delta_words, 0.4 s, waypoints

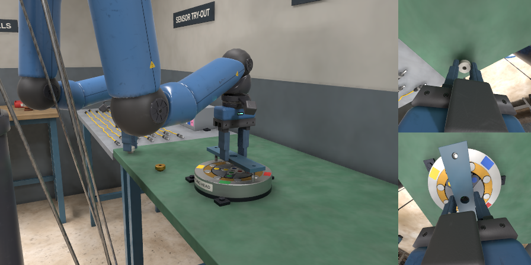R 88 242 803, 0 100 0, 89 0 46, 44. L -238 304 1097, 0 100 0, -31 0 -95, 29. Base. Camera 1188, 0 23 97, 100 0 0

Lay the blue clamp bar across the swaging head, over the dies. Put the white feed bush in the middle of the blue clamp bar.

R left 1 down 6 cw 1 close 10 L right 0 close 29 B500500500
